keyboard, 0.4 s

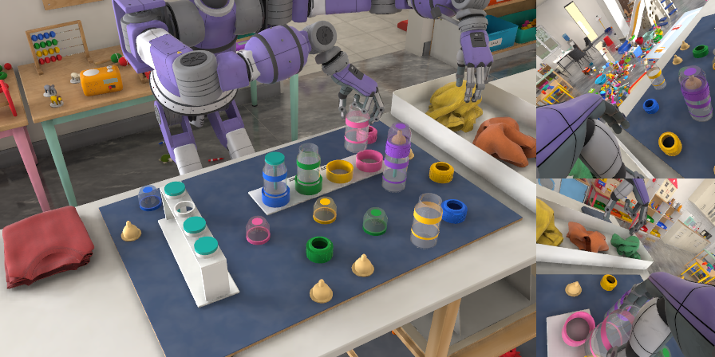R 197 655 1160, 0 100 0, 95 0 -31, 51, tips 16 11 124, 24 77 125, 7 78 126, -10 43 56. L 461 616 1203, 0 100 0, -5 0 100, 68, tips 15 -5 125, 24 -88 125, 7 -89 125, -10 -41 66. Base. Camera 841, -2 58 81, 100 4 0

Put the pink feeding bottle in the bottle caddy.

R> d38 f35 w31 q10 x15 thumb -2 0 -1
